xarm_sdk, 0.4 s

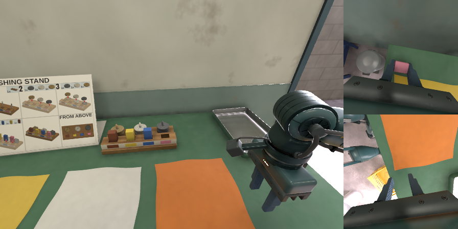R 302 -228 133, 0 -1 -100, 100 0 0, 40. L 261 664 49, 0 50 -87, 100 -2 -1, 32. Base. Head -6 31. Camera 119 -9 467, 85 -9 -52, -10 -99 0
right.set_servo_cartesian([301.5, -228.0, 132.8, 179.9, 0.5, 90.0])
right.set_gripper_position(306)
left.set_servo_cartesian([261.0, 664.3, 48.8, -179.2, -29.9, 88.4])
left.set_gripper_position(246)
base.move(0.0, 0.0, 0.0)
head.move(-5.8, 31.5)

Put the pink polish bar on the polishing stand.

left.set_servo_cartesian([261.9, 663.2, 69.8, -179.3, -29.9, 88.4])
left.set_gripper_position(198)
head.move(-5.7, 31.6)
